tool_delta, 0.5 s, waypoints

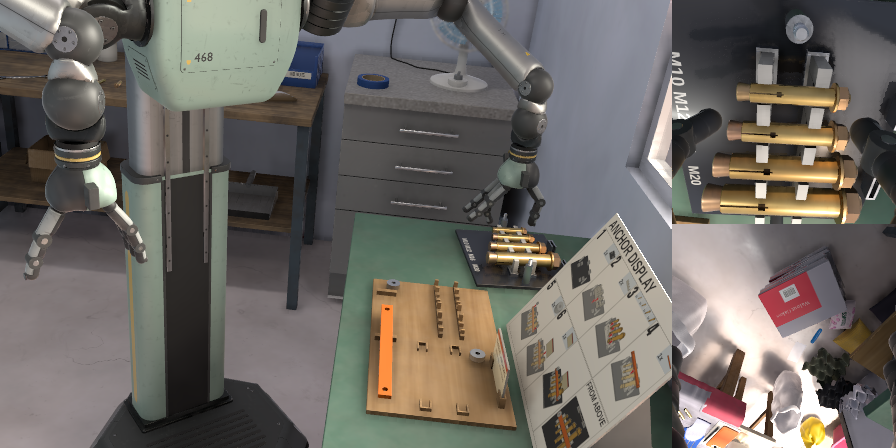R -316 540 936, 0 100 0, 82 0 57, 126, tips 0 -75 145, 23 74 147, 0 74 147, -23 74 147. L 462 707 1545, 1 100 -1, 100 -1 3, 81, tips 0 52 145, 23 -100 132, 0 -47 146, -23 -98 133. Camera 788, 4 44 90, 100 -8 0

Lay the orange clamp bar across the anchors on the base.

R500500500500500500500 L413436495501501500466t500486500i500497497m500522500r500496496
